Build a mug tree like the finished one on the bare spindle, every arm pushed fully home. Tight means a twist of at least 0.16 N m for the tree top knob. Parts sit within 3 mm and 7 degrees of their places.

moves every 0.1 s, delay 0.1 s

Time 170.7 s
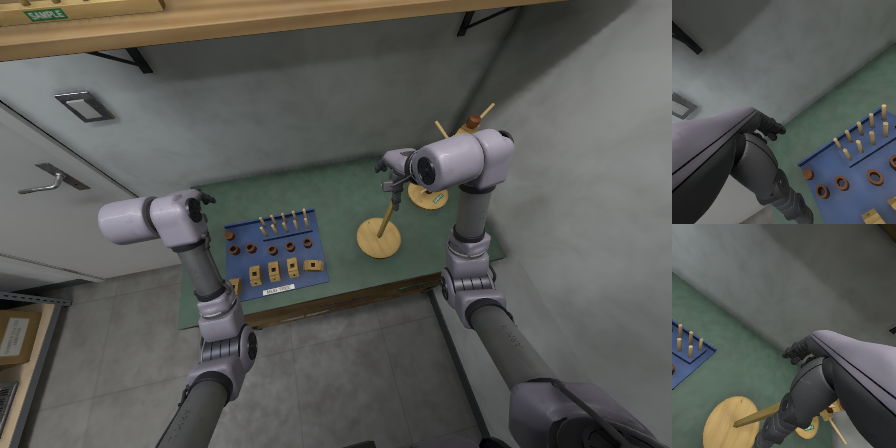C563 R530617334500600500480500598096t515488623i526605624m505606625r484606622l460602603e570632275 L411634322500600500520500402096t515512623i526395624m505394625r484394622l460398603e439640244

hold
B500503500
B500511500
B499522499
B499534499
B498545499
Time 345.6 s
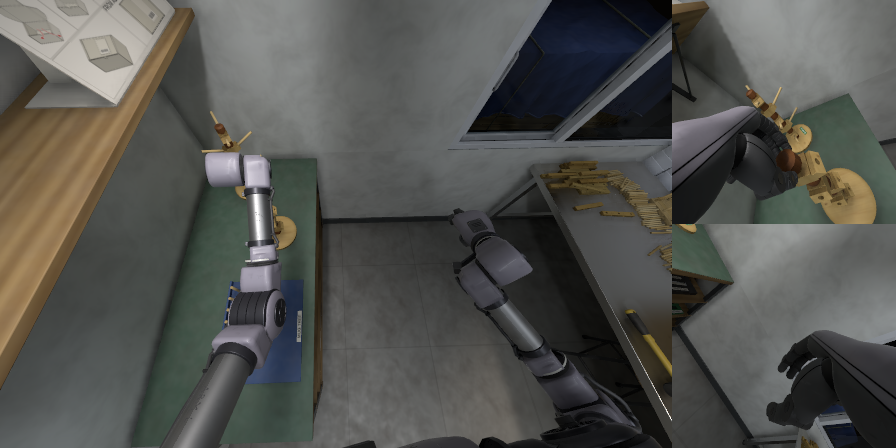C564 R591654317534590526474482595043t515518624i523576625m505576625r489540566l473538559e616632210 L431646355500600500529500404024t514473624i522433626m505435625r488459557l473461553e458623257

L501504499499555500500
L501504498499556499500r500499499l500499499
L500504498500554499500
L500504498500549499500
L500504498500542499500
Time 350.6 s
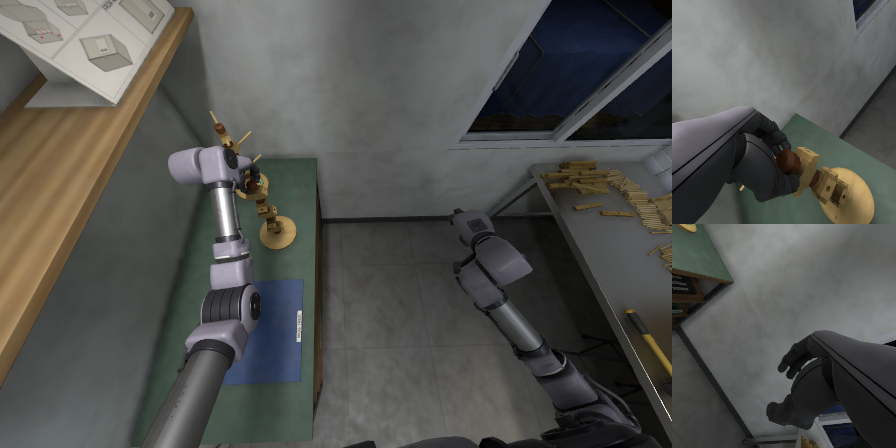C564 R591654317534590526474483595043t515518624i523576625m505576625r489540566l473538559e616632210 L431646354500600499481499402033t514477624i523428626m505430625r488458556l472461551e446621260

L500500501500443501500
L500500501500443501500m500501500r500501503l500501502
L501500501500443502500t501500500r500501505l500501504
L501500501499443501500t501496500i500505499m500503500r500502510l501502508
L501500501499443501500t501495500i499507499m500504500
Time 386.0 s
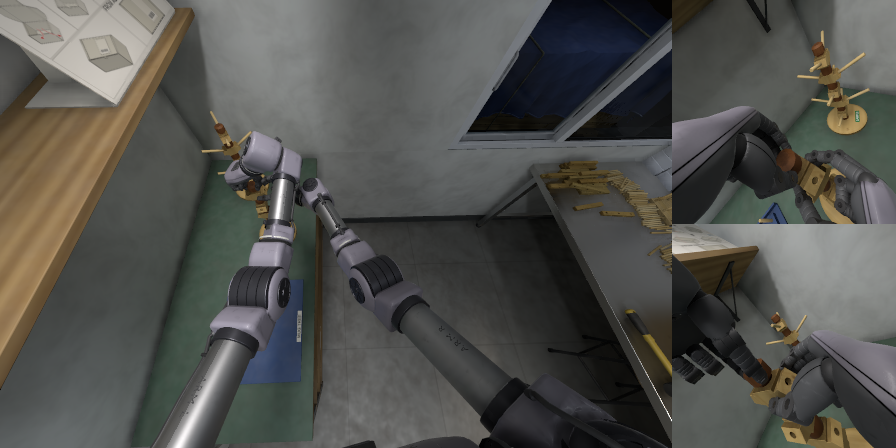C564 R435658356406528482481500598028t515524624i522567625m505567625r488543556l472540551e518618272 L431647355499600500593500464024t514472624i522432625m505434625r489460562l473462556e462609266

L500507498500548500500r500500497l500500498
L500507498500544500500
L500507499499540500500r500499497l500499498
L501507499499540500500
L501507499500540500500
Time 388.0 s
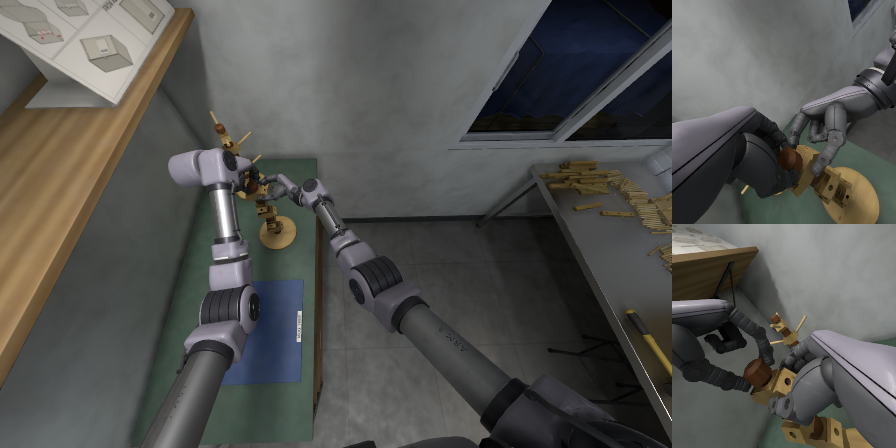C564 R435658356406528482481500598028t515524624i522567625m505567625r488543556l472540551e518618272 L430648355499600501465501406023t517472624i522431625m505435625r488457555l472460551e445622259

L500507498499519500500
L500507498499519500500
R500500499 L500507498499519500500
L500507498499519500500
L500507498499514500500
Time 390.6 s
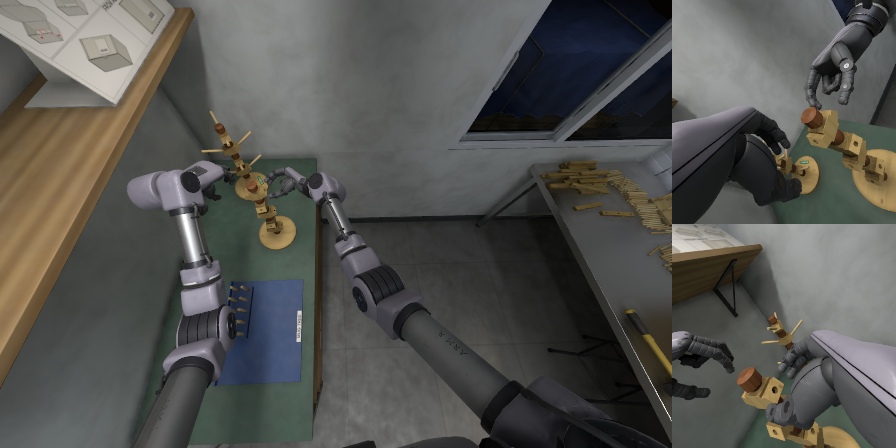C564 R446654357411539478476500597044t515516624i523575625m505575625r489540563l473538557e521624268 L409645347488597523458516411043t515483624i523424625m505424625r489460566l473462559e431632247

R556498495505503491500 L478510447499488504500
R555499491504503491500l500500501 L479510446499488504500
R555500488505504490500 L478508446500488504500
R555500485505504489500 L479507446501488504500
R552500481505505489500 L478506446502488504500
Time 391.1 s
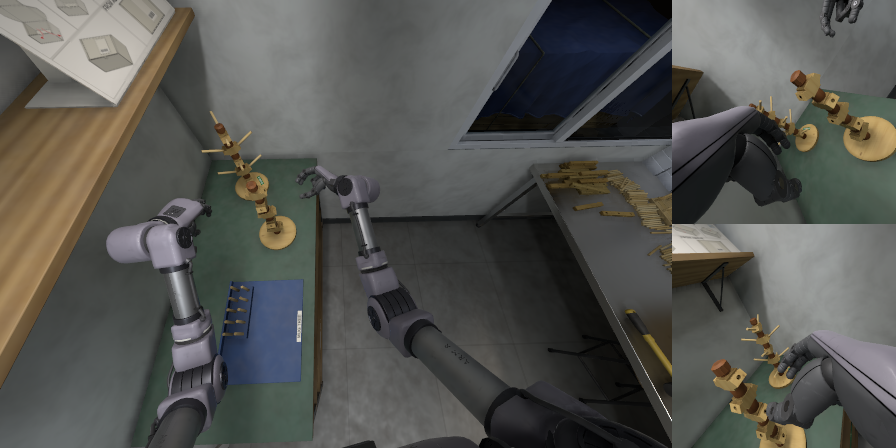C564 R473652355418556486481496598042t515518624i523576625m505575625r489540566l473538560e530637258 L397650321477595520478514404043t515483624i523424625m505424625r489460566l473462559e424645222

R551499480506505488500 L478505447502488504500
R550500477506505488500 L478506446502488504500
R549501475506506488500 L480506447501488504500
R550501472507507487500 L480507446500487504500
R548502470507507487500 L481507449499487504500
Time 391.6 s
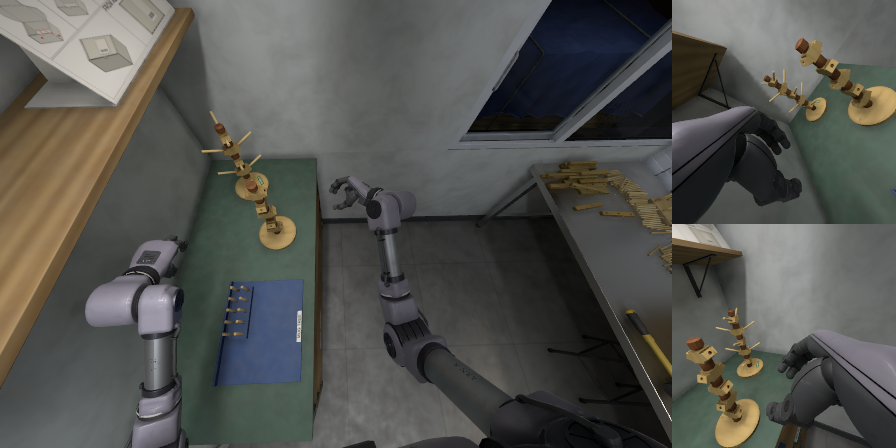C564 R500653344431573501490489599042t515518624i523576625m505575625r489540566l473538560e540647243 L385652293466593517497517402043t515483624i523424625m505424625r489460566l473462559e410645189

R547500470507508487500 L484506457499489504500
R547499469507508487500 L490504468500492503500
R546499469507508487500 L496501483
R546500469506508487500 L499501494500498501500
R546501470506509487500
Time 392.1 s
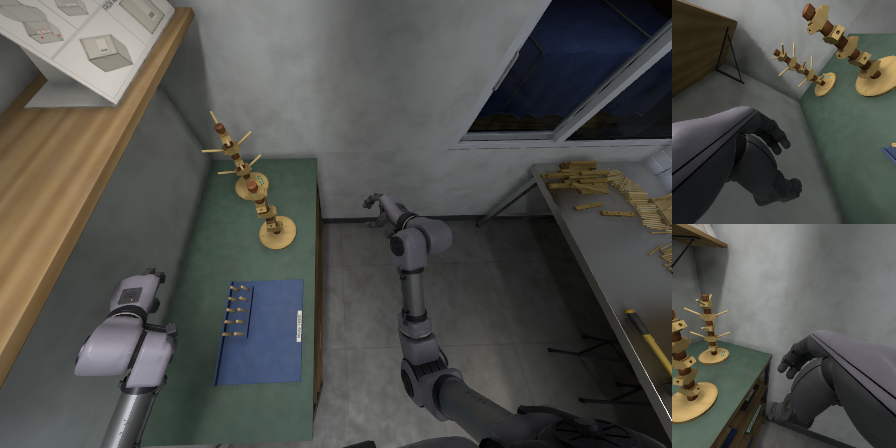C564 R526653329451585519500478598042t515518624i523576625m505575625r489540566l473538560e549654223 L378655274459591511512517402043t515483624i523424625m505424625r489460566l473462559e397632165

R544500472506508487500
R535500475505506489500
R527499481503505491500
R514499491 L500500500
R504500497501501498500
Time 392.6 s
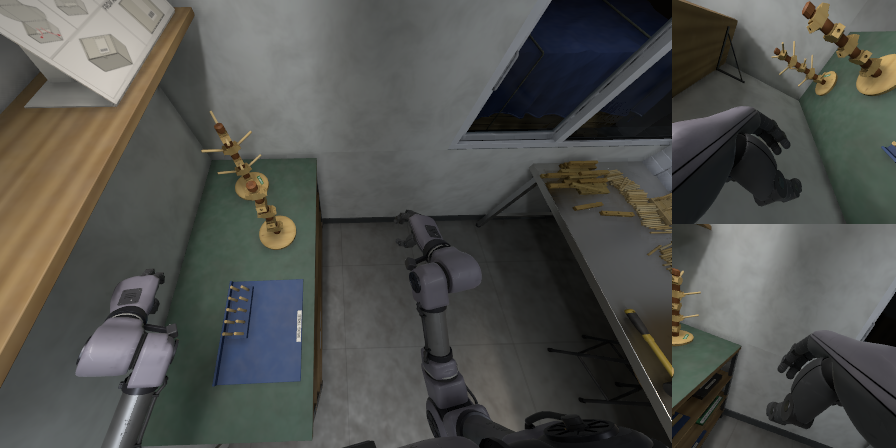C564 R547653316472591532508469595042t515518624i523576625m505575625r489540566l473538560e561654205 L378655273458590510513517402043t515483624i523424625m505424625r489460566l473462559e398633165

R500500500
hold
L500500500
hold
hold
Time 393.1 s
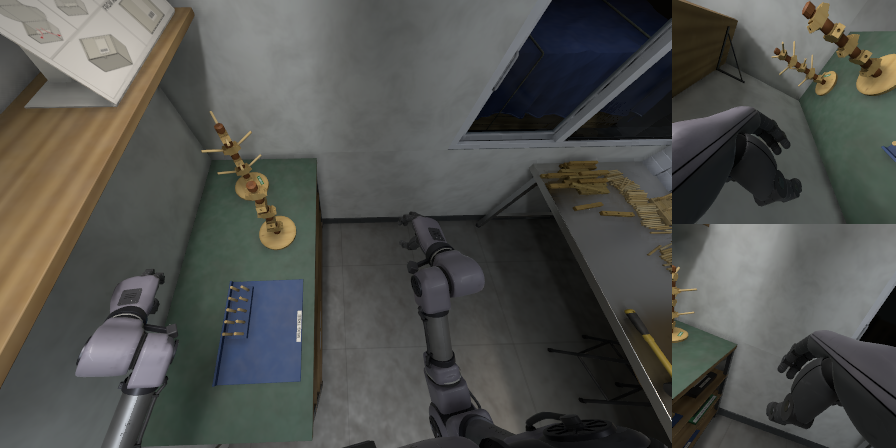C564 R548652315474591533508468594042t515518624i523576625m505575625r489540566l473538560e561654204 L378655273458590510513517402043t515483624i523424625m505424625r489460566l473462559e398633165

R499501500
hold
hold
hold
hold
B500497506
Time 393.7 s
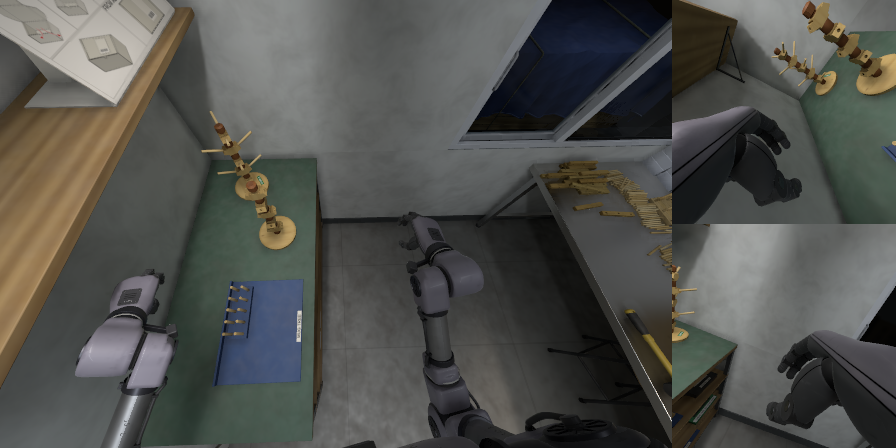C564 R548653315474591533508468594042t515518624i523576625m505575625r489540566l473538560e561654204 L378655273458590510513517402043t515483624i523424625m505424625r489460566l473462559e398633165

B500491515
B500484527
B499478538
B500472549
B500466559
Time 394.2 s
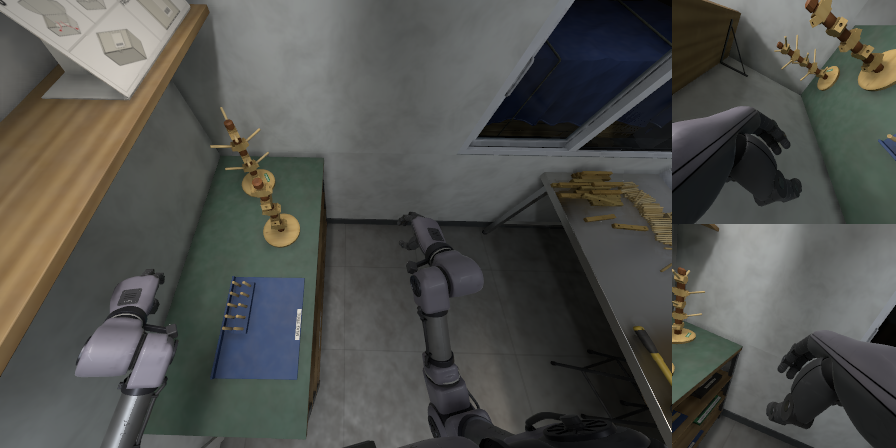C564 R549652318473591532505468595042t515518624i523576625m505575625r489540566l473538560e565653207 L381654272458590509516517403043t515483624i523424625m505424625r489460566l473462559e403632164

B501461566
B500458572
B501455578
B501453581
B502452584
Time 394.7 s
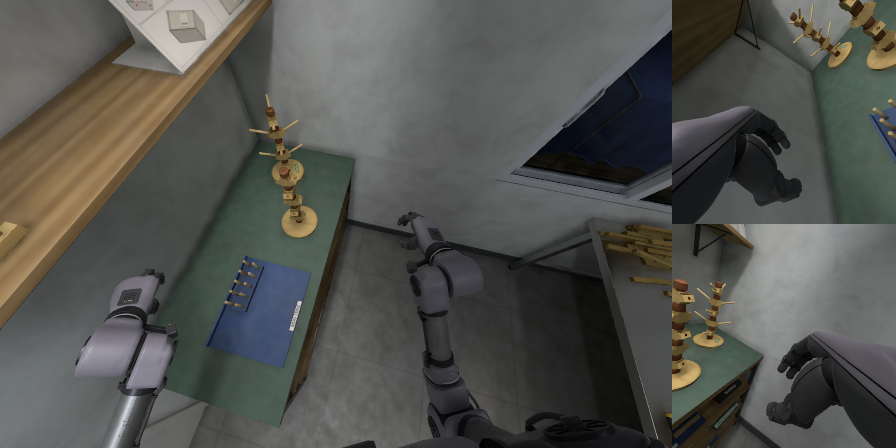C565 R547653316474591532505468595042t515518624i523576625m505575625r489540566l473538560e563654205 L379655270458590509515517403043t515483624i523424625m505424625r489460566l473462559e401632162

B502452584
B501453581
B501454580
B501456576
B501461569
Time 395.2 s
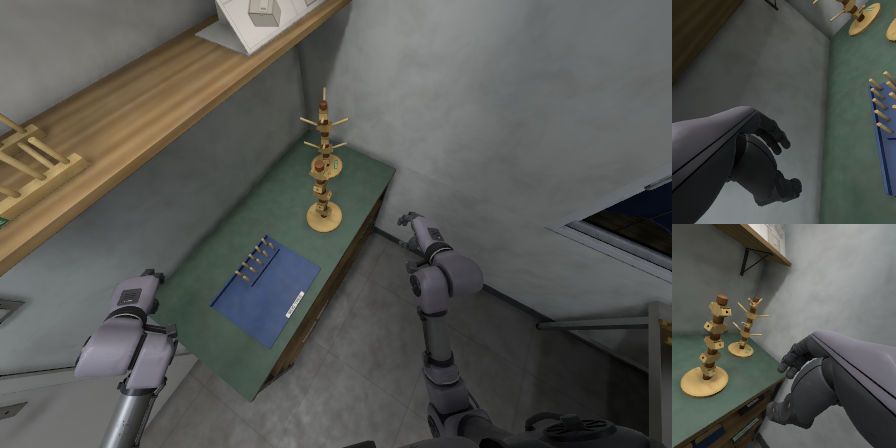C564 R548653318473591532505468595042t515518624i523576625m505575625r489540566l473538560e564654207 L380655271458590509516517403043t515483624i523424625m505424625r489460566l473462559e402632164

B500465562
B500470553
B500475543
B500481531
B500488521
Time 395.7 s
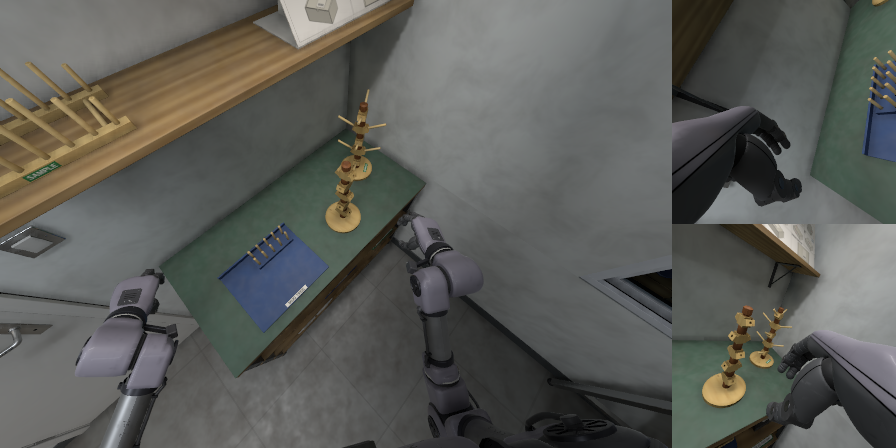C564 R549654315473591532505468595042t515518624i523576625m505575625r489540566l473538560e565655205 L381656269458590509516517403043t515483624i523424625m505424625r489460566l473462559e404633161

hold
hold
hold
hold
hold
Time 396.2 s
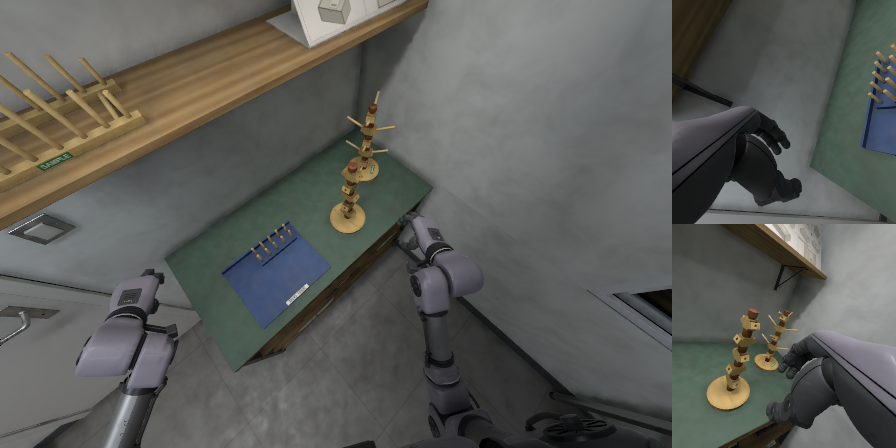C564 R550654315474591533506468594042t515518624i523576625m505575625r489540566l473538560e565655204 L381656270458590510515517403043t515483624i523424625m505424625r489460566l473462559e403634162

hold
R500501500 L500501500
R500504500e500504500 L500504500e500504500
R500510500e500510500 L500510500e500510500
R500516500e500517501 L500516500e499516500
R500521500e500521500 L500521500e500521500
R500525500e500522499 L500525500e502524500
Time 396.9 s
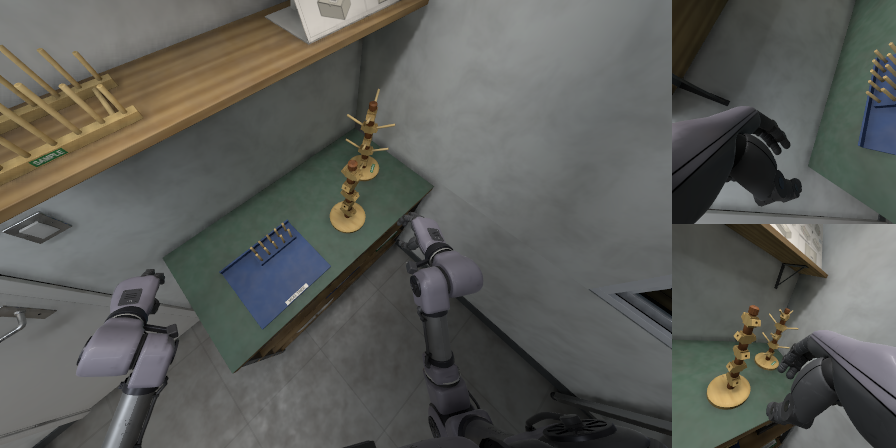C565 R550655316474591533506468594042t515518624i523576625m505575625r489540566l473538560e565656205 L381657271458590510515517403043t515483624i523424625m505424625r489460566l473462559e403635163

R500528500e501522497 L500528500e505526500
R500525500e500521498 L500524500e503524500
R500523500e500522499 L500523500e501522500
R500520500e500522500 L500520500e499521500
R500522500e500522500 L500523500e500522500
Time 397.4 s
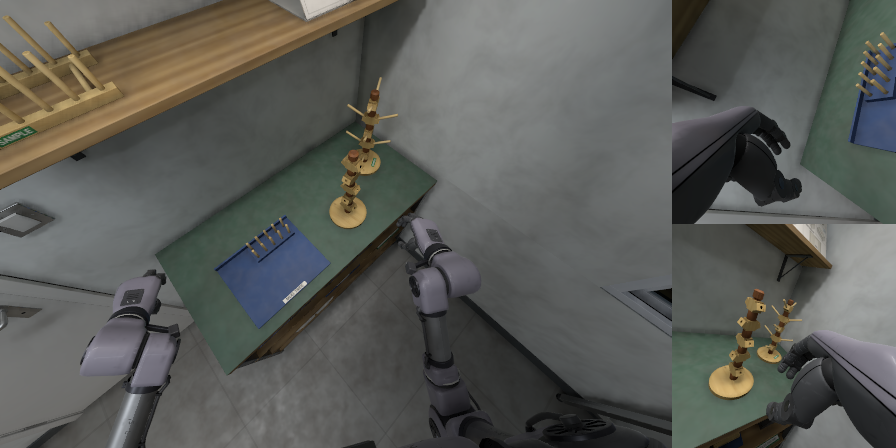C564 R549653319474591533507468594042t515518624i523576625m505575625r489540566l473538560e563652207 L380655276458590510514517403043t515483624i523424625m505424625r489460566l473462559e402632168

R500521500e500522500 L500521500e499521500
R500521500e500521500 L500521500e500521500
R500521500e500522500 L500521500e499521500
R500522500e500522500 L500523500e500522500
R500522500e500522500 L500522500e500522500
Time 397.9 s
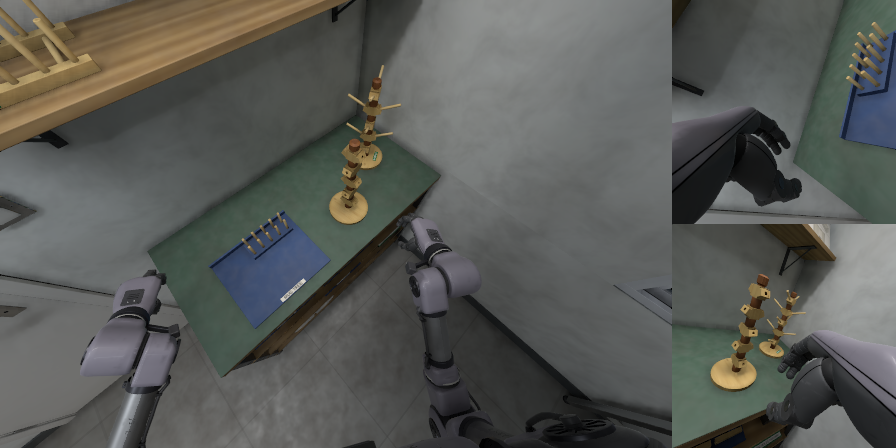C564 R549655314474591533507468594042t515518624i523576625m505575625r489540566l473538560e563655202 L380657271458590510514517402043t515483624i523424625m505424625r489460566l473462559e402635163

R500521500e500522500 L500521500e499522500
R500521500e500522500 L500520500e499521500
R500522500e500522500 L500522500e500522500
R500522500e500522500 L500522500e500522500
R500521500e500522500 L500521500e499521500
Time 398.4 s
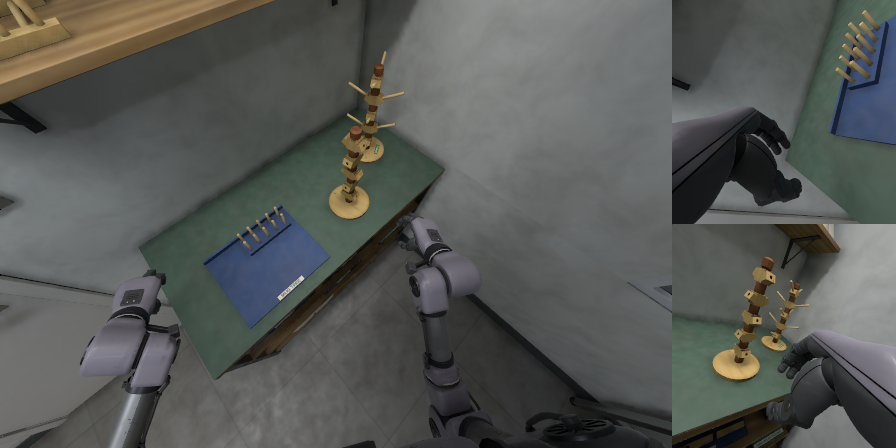C563 R549659319474591533506468594042t515518624i523576625m505575625r489540566l473538560e564658207 L380661275458590510515517403043t515483624i523424625m505424625r489460566l473462559e403639167

R500521500e500522500 L500521500e499521500
R500522500e500522500 L500522500e500522500
R500520500e500522501 L500521500e499521500
R500518500e500523503 L500518500e495519500
R500510500e499517503 L500510500e494512500
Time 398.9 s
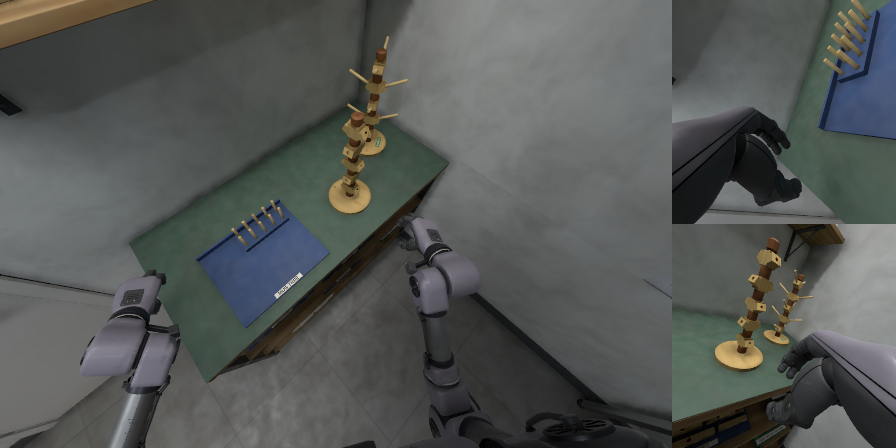C564 R549654318473591532506468595042t515518624i523575625m505575625r489540566l473538560e564654206 L380656273458590509515517403043t515483624i523424625m505424625r489460566l473462559e404634165

R500506500e500509502 L500505500e497506500
hold
hold
hold
hold
R497492509499500499500
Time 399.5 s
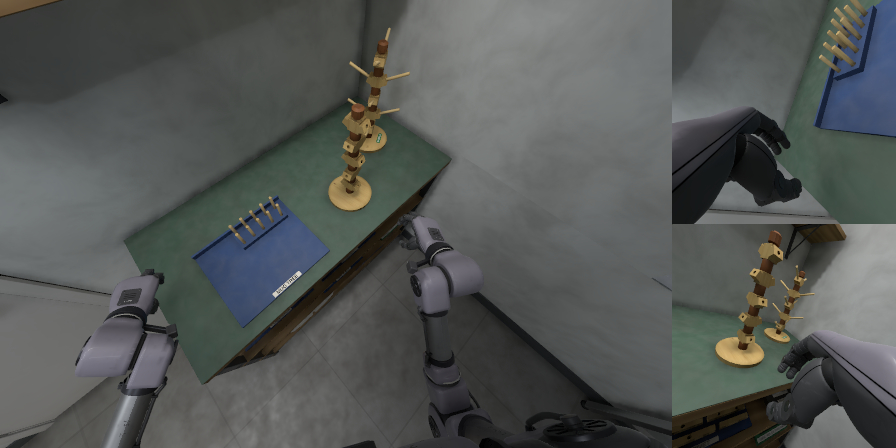C563 R550654314474591533508468594042t515518624i523576625m505575625r489540566l473538560e563655203 L380655272458590510513517402043t515483624i523424625m505424625r489460566l473462559e400634164

R494482519498500498500
R491469529496500497500
R489461532495500497500
R488456533495499497500
R487456533495499497500
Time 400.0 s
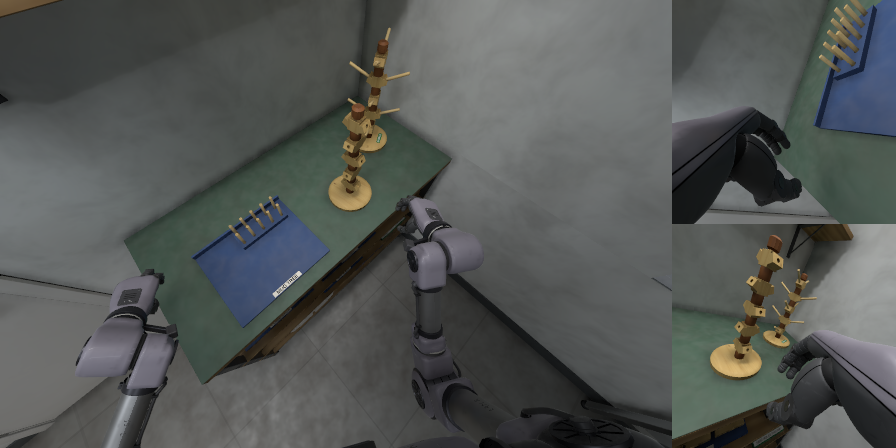C563 R547643324477593529507472596042t515518624i523575625m505575625r489540566l473538560e555655223 L380655272458590510513517402043t515483624i523424625m505424625r489460566l473462559e400634164

R487457533494500496500
R486457534494500496500
R486458535495500496500
R487459535496500496500
R486458535496501495500
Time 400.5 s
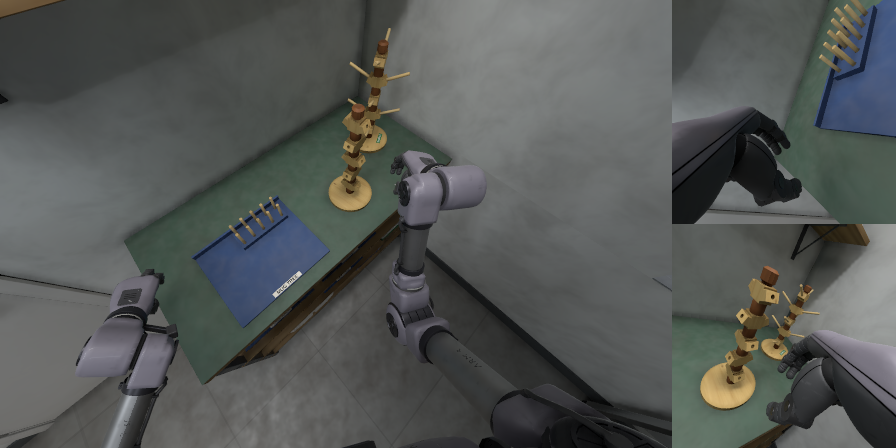C563 R540621341483597519504481598042t515518624i523576625m505575625r489540566l473538560e542641257 L380655272458590510513517402043t515483624i523424625m505424625r489460566l473462559e400634164

R486458535496501495500
R485458535496501496500
R485459535496501496500
R484461536496501495500
R481463536496501495500
